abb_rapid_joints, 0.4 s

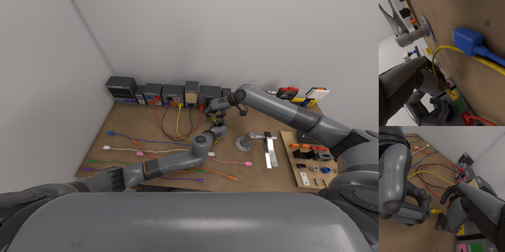R joints 37 59 -50 105 91 -52 -39, 530 -133 877, -1 6 -100, 23 97 6, 13, tips 17 26 107, 26 67 109, 6 44 75, -13 40 67. L joints 20 16 -70 91 -44 -34 -9, 497 -146 870, 95 0 -32, 4 99 12, 0, tips 27 -40 123, 24 -51 118, 6 -35 76, -12 -33 68. Torso joints 701. Base. Head 0 58. Camera 119 0 1441, 53 0 -85, 0 -100 0
T_ROB_R: MoveAbsJ [36.9,59.1,-50.4,104.9,91.1,-51.5,-38.7], vmax, fine, tool0;
T_ROB_R: g_MoveTo 12.8;
T_ROB_R: Set_thumb [17.2,26.0,107.4];
T_ROB_R: Set_index [25.8,66.9,109.1];
T_ROB_R: Set_middle [5.6,43.7,74.7];
T_ROB_R: Set_ring [-13.1,40.2,66.6];
T_ROB_L: MoveAbsJ [19.8,15.9,-70.3,90.7,-43.6,-33.8,-9.0], vmax, fine, tool0;
T_ROB_L: g_MoveTo 0.0;
T_ROB_L: Set_thumb [26.6,-40.0,123.3];
T_ROB_L: Set_index [24.0,-50.8,118.3];
T_ROB_L: Set_middle [5.6,-34.8,76.2];
T_ROB_L: Set_ring [-12.4,-33.2,67.9];
Set_torso [701.1];
Set_base [0.0,0.0,0.0];
Set_head [-0.1,58.1];

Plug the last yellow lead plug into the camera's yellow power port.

T_ROB_R: MoveAbsJ [36.6,58.2,-50.8,103.6,91.1,-51.5,-39.6], vmax, fine, tool0;
T_ROB_R: g_MoveTo 13.1;
T_ROB_R: Set_thumb [16.9,26.1,107.7];
T_ROB_R: Set_index [25.6,67.0,109.2];
T_ROB_R: Set_middle [5.6,43.7,74.8];
T_ROB_R: Set_ring [-13.3,39.8,65.9];
T_ROB_L: Set_thumb [25.6,-46.0,121.3];
T_ROB_L: Set_index [23.8,-45.6,115.3];
T_ROB_L: Set_middle [5.6,-35.5,75.8];
T_ROB_L: Set_ring [-12.6,-33.4,67.1];
